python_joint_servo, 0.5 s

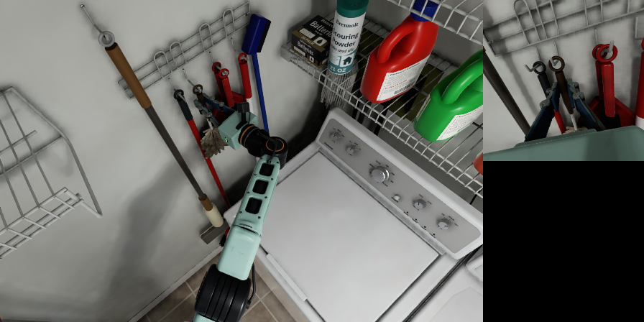R joints -13 38 23 67 -101 -62 -103, 534 533 491, -10 99 -5, 99 10 1, 18. Torso joints 446. Camera 317 -57 1177, 22 45 -86, 77 -62 -13
arm.servo_j([-0.219, 0.668, 0.397, 1.174, -1.755, -1.081, -1.806])
arm.gripper.move(0.018)
torso.move(0.446)

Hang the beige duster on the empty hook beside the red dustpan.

arm.servo_j([-0.219, 0.668, 0.396, 1.172, -1.756, -1.081, -1.803])
arm.gripper.move(0.034)
